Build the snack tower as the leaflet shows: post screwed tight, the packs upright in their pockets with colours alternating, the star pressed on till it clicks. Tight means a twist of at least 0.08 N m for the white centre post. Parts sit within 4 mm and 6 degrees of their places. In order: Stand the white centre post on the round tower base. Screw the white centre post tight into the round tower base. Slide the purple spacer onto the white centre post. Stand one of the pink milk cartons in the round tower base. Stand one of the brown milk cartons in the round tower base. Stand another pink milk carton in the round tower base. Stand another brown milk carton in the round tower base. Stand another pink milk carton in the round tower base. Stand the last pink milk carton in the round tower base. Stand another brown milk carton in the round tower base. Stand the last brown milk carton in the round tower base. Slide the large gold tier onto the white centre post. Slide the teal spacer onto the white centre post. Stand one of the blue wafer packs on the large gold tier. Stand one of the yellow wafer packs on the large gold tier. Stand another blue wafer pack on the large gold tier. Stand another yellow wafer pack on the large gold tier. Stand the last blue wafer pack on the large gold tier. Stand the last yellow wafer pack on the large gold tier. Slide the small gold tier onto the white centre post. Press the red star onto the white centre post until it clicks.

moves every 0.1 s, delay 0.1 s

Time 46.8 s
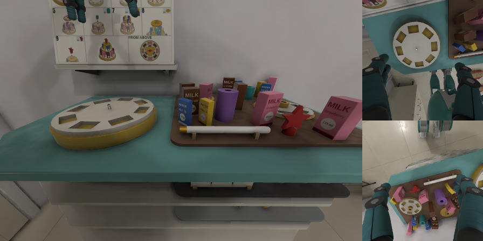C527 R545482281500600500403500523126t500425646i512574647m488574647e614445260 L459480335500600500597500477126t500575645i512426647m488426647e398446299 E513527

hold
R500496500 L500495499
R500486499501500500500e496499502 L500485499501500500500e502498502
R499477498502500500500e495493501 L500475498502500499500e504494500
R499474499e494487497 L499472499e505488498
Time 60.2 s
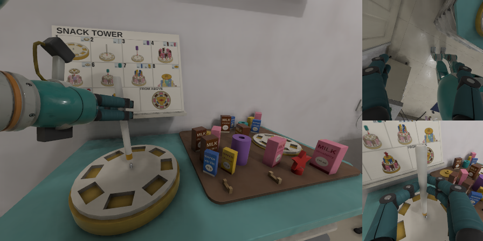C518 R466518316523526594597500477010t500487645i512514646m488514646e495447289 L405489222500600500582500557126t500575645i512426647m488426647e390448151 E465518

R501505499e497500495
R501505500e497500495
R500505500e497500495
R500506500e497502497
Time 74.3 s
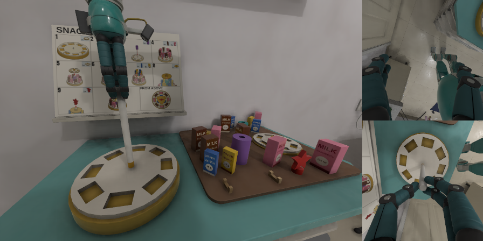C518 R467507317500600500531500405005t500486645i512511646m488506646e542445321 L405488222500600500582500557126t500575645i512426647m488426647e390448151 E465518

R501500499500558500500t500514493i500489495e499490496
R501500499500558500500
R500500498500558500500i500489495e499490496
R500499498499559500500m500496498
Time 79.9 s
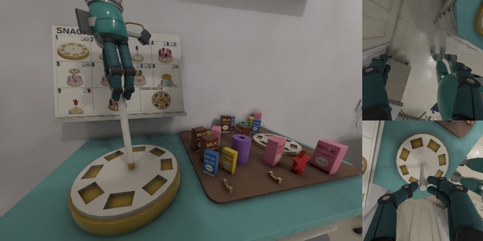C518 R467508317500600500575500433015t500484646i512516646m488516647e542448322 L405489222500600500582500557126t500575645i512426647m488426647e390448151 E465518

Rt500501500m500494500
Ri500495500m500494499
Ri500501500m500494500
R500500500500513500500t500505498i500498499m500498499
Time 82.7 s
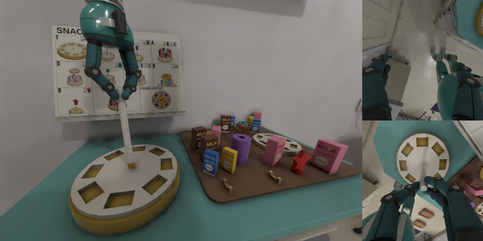C518 R467508317500600500566500575003t500488645i512511646m488506646e537424309 L405488222500600500582500557126t500575645i512426647m488426647e390448152 E465518

R499499502500558500500t500499500i500499500m500499500e491486485
R500500502501545500500t500498500i500501500m500501500
R500500501501522500500t500498500i500503500m500503500
Rt500497500i500504500m500504500
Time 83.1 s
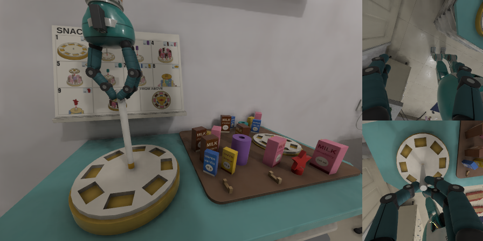C518 R467508317500600500600500504006t500486646i512512647m488506646e533419303 L405488222500600500582500557126t500575645i512426647m488426647e390448151 E465518

Rt500494500i500507500m500511500
R500500501500500500500i500506500m500512500
Rt500498499i500503500m500511500
Rm500504500
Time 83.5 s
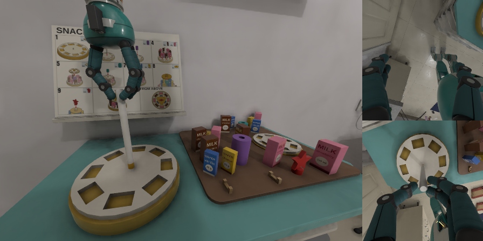C518 R467508317500600500600500499019t500481646i512518647m488515646e533418302 L405489222500600500582500557126t500575645i512426647m488426647e390448151 E465518

hold
Rm500499500
R500500500500487500500
R500500500500463500500
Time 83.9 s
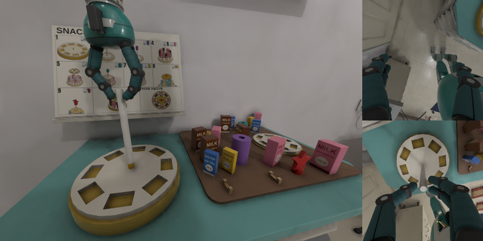C518 R467508317500600500600500502021t500481645i512519647m488519646e533418302 L405489222500600500582500557126t500575645i512426647m488426647e390448151 E465518

R500500500500447500500e508513514
R500500500500442500500e507512512
R500500500500441500500
R500500500500441500500e507512511
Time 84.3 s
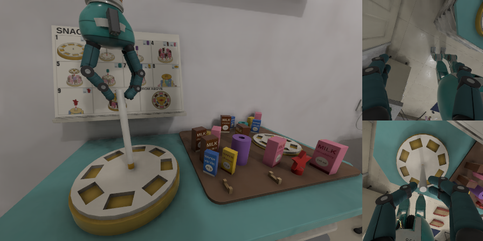C518 R467508317500600500570500572021t500481645i512519647m488519646e536423307 L405489222500600500582500557126t500575645i512426647m488426647e390448151 E465518

R500501500499442500500
R500500500499442500500e504513510
R500500500500441500500
R500500499500441500500e504510507
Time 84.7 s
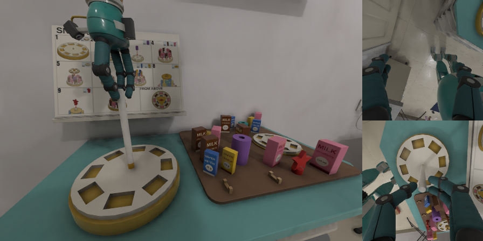C518 R467508317500600500489500599021t500481645i512519647m488519646e539429312 L405489222500600500582500557126t500575645i512426647m488426647e390448151 E465518

R500500500500441500500
R500500500500441500500
R500501500499441500500e502512507
R500500500499442500500
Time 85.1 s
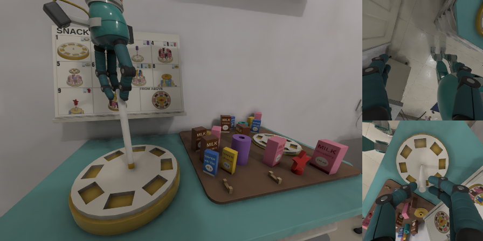C518 R467508317500600500415500553021t500481645i512519647m488519646e540434316 L405489222500600500582500557126t500575645i512426647m488426647e390448151 E465518

R500500500500442500500e502509505
R500501500500441500500
R500500500500441500500e500509504
R500500500500441500500
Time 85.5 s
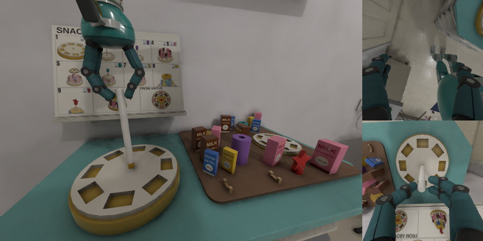C518 R467508317500600500405500468021t500481645i512519647m488519646e541439318 L405488222500600500582500557126t500575645i512426647m488426647e390448151 E465518

R500500500500442501500
R500501500500442500500e501509504
R500500500500441500500
R499500500500441500500e500507503
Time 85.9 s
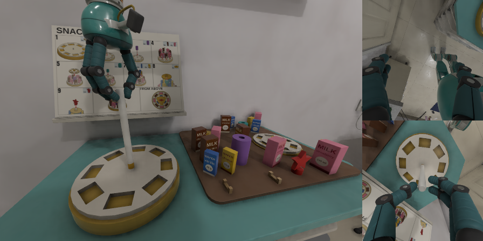C518 R467508317500600500465500406021t500481645i512519647m488519646e542443320 L405489222500600500582500557126t500575645i512426647m488426647e390448151 E465518

R500500500500442500500
R500500500500441500500
R500500500500441500500t500504501i500495500m500496501e500507502
R500500500500441500500
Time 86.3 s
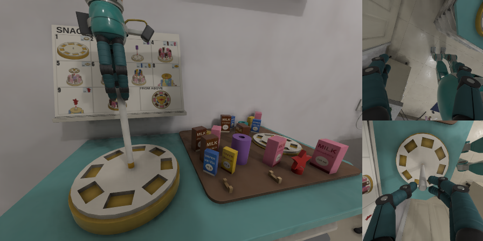C518 R467508317500600500551500414021t500481645i512519647m488519646e542447322 L405488222500600500582500557126t500575645i512426647m488426647e390448151 E465518

R500500500500455500500t500505500i500495500m500496500
R500501500500478500500t500506500i500495500m500494500
Rt500506500i500495500m500494500
Rt500500499i500495500m500495500
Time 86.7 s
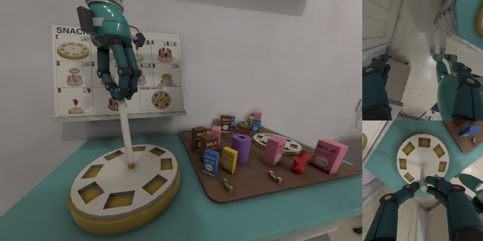C518 R467508317500600500588500452010t500486646i512513647m488513647e542449322 L405488222500600500582500557126t500575645i512426647m488426647e390448151 E465518

Rt500499499i500499499m500494499
R500500500500508500500i500500499m500494499
R500500500500522500500m500494500e500494498
R500500500500532500500t500507498i500494499m500497499
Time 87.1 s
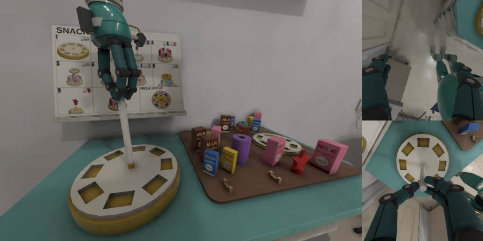C518 R467508317500600500583500444008t500485646i512512647m488508647e542449322 L405488222500600500582500557126t500575645i512426647m488426647e390448151 E465518

R500500500500534500500t500511496i500490497m500495497
R500500500500534500500t500512495i500490496m500494496
R500500500500534500500t500512495i500490496e500493498
R500500500500534500500
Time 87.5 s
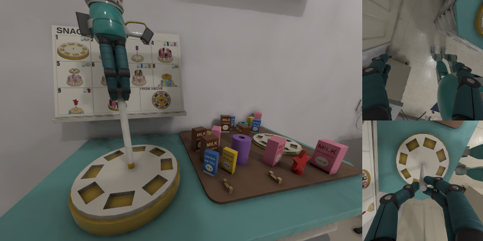C518 R467508317500600500544500410004t500487645i512510646m488506646e542448322 L405489222500600500582500557126t500575645i512426647m488426647e390448151 E465518

R500500499500535500500m500496498
R500500499500535500500
R500500499500534500500t500513494i500489496m500495498e500493497
R500500499500534500500t500515493i500488495m500494497
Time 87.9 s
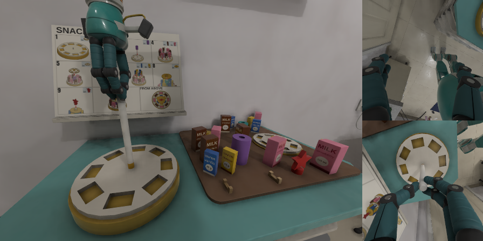C518 R467508317500600500493500400004t500487645i512510646m488505645e542445321 L405488222500600500582500557126t500575645i512426647m488426647e390448151 E465518

R500500499500534500500t500516493i500487495m500493497
R500500499500534500500
R500500498500534500500e499493497
R500500498500534500500
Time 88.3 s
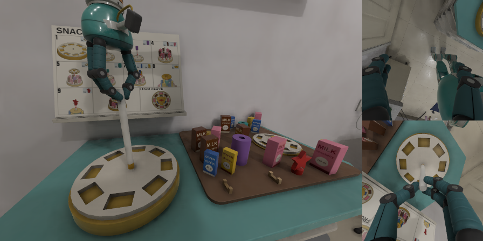C518 R467508318500600500444500417004t500487645i512510646m488505645e542443320 L405489222500600500582500557126t500575645i512426647m488426647e390448151 E465518

R499500498500534500500
R499500498500535500500e499493497
R499500498500534500500
R499500498500534500500
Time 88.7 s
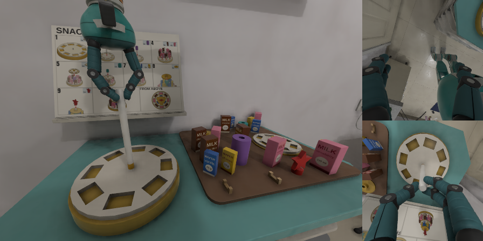C518 R467508318500600500410500456004t500487645i512510646m488505645e541440319 L405489222500600499582500557126t500575645i512426647m488426647e390448151 E465518

R499500498500534501500
R499500498500534501500e498492496
R498500498499534500500
R498500498500535500500
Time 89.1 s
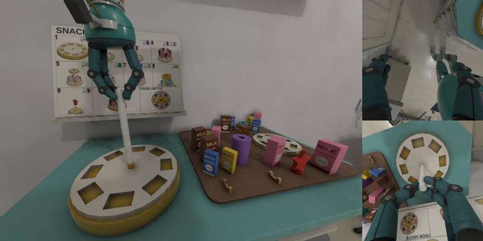C518 R467508318500600500400500507004t500487645i512510646m488505645e541438318 L405488222500600500582500557126t500575645i512426647m488426647e390448151 E465518

R498500498500535500500
R498500498500529500500e498493496
R499500500500497500500
R499500500
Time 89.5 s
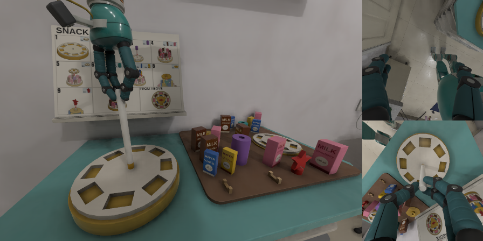C518 R467508318500600500412500547003t500487645i512509646m488505645e540435316 L405488222500600500582500557126t500575645i512426647m488426647e390448151 E465518

hold
Ri500487494m500495498
hold
Rt500517492i500486494
R499500500500503500500t500519491i500484493m500493497
R499500500500506500500
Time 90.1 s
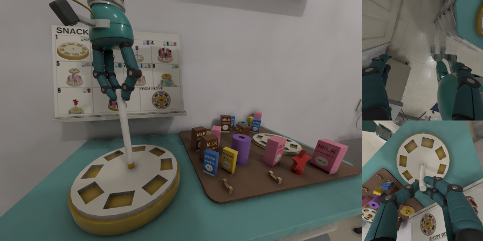C518 R467508318500600500407500537003t500487645i512510647m488504645e541436317 L405488222500600500582500557126t500575645i512426647m488426647e390448151 E465518

R499500500500508500500
R499500500500509500500t500519490
R499500500500509500500
R499500500500509500500
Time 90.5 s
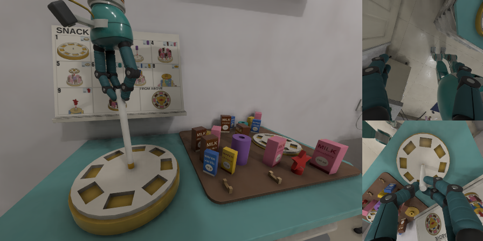C518 R468508318500600500412500547003t500487645i512510647m488505645e541435317 L405488222500600500582500557126t500575645i512426647m488426647e390448151 E465518

R500500500500499500500
hold
hold
hold
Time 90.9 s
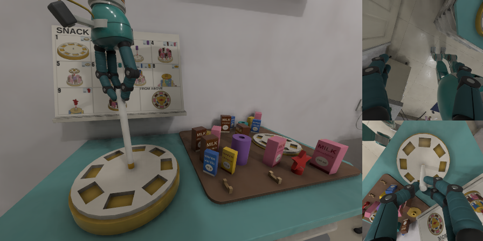C518 R468508318500600500413500549002t500488645i512510647m488505645e541435317 L405488222500600500582500557126t500575645i512426647m488426647e390448151 E465518

hold
Rt500515493i500487494m500494497
Rt500506498i500495498m500498499
Rt500499500i500501500m500501500
Rt500498500i500502500m500502500
Rt500497500i500503500m500503500
Rt500497500i500504500m500504500
Rt500490500i500511500m500516501
Rt500493500i500511500m500519501
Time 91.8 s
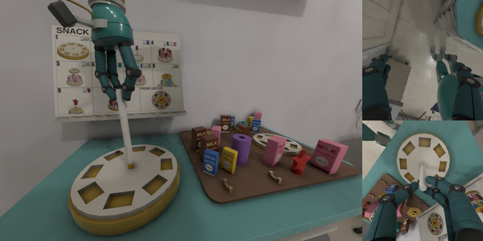C518 R468508318500600500413500549011t500483645i512514647m488508645e541436317 L405488222500600500582500557126t500575645i512426647m488426647e390448151 E465518

Ri500507500m500513501
Ri500502500m500504500
Ri500499500
Rm500499500
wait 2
R500498500
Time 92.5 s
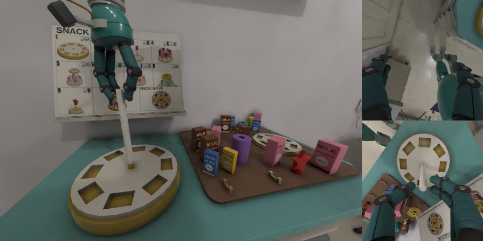C518 R468508318500600500413500549028t500477645i512522647m488522646e541436317 L405488222500600500582500557126t500575645i512426647m488426647e390448151 E465518

R502487501
R506476502t500496500i500504500m500503500
R522481505501501499500t500488500i500512500m500511500
R539495508503502497500t500481500i500520500m500519500e531492501
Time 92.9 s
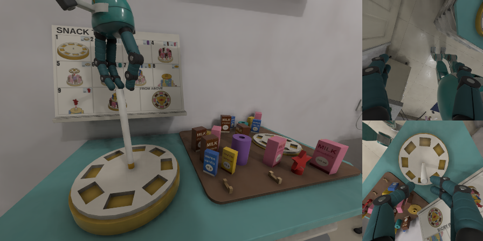C518 R470501318500600500413500549032t500475646i512524647m488524646e543434316 L405488222500600500582500557126t500575645i512426647m488426647e390448151 E465518

R547509510505505494500t500483500i500517500m500518500e532493500
R548518510507507491500e527496500
R548521510508508490500e523500501
R548523510508508490500e520504502
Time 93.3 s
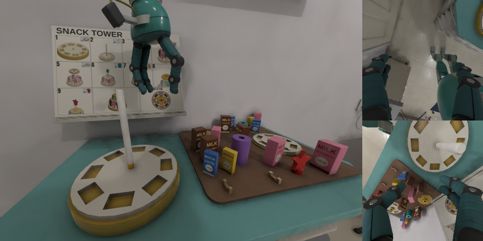C518 R491506323510599508418504557069t500456646i512542647m488542647e556431316 L405489222500600500582500557126t500575645i512426647m488426647e390448151 E465518

R547521511509507491500i500501500e522501500
R548523510509507491500
R548524510510507491500
R547522510510508492500
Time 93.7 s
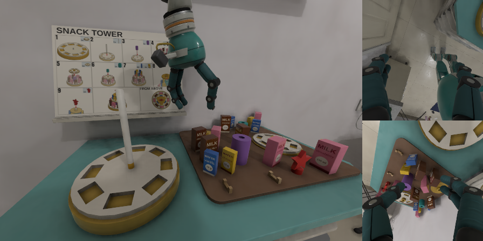C518 R512516328525595519425506566070t500456646i512543647m488543646e565432317 L405488222500600500582500557126t500575645i512426647m488426647e390448151 E465518

R548522510510508492500
R548523510511507492500e516508501
R548523510511506492500e518512502
R546523509510506493500e520518503
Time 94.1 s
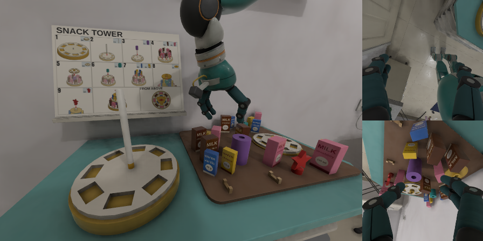C518 R534526333539587531434503575070t500456646i512543647m488544646e574436318 L405488222500600500582500557126t500575645i512426647m488426647e390448151 E465518

R535523507507504495500e516520504
R521522505e513519504
R510515502e508514503
R503505501e504506501
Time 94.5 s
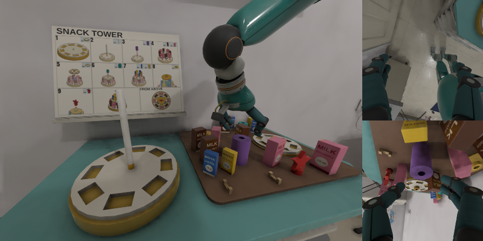C518 R547536336545582535438501578070t500456646i512543647m488544646e581445319 L405489222500600500582500557126t500575645i512426647m488426647e390448151 E465518

hold
hold
R502508499
R503517499t500504500i500497500m500496500
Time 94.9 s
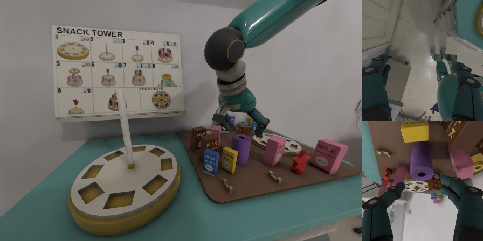C518 R547537336545582536438500578070t500456646i512543647m488544646e583446319 L405488222500600500582500557126t500575645i512426647m488426647e390448151 E465518

R503521499m500497500
R501520500t500503500m500497500
R500517500t500504500i500496500m500496500
R500514499t500501500i500499500m500499500
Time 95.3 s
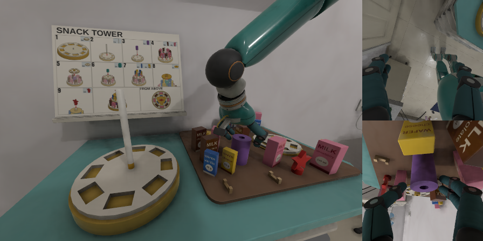C518 R548545336545582536438500578064t500459646i512540647m488541647e580450321 L405488222500600500582500557126t500575645i512426647m488426647e390448151 E465518

R500508499
Rt500499500
Rt500499500
Rt500504500i500496500m500496500
Rt500511500i500488500m500488500
Rt500504500i500497500m500497500
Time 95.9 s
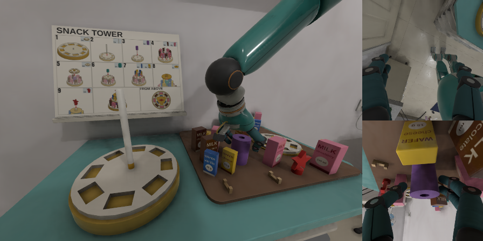C518 R548548335545582536438500578061t500461646i512539647m488539647e579452322 L405488222500600500582500557126t500575645i512426647m488426647e390448151 E465518

Rt500510498i500492498m500492499
Rt500515496i500489497m500490498
Rt500515496i500488497m500489498
R500498500t500515497i500487498m500488498
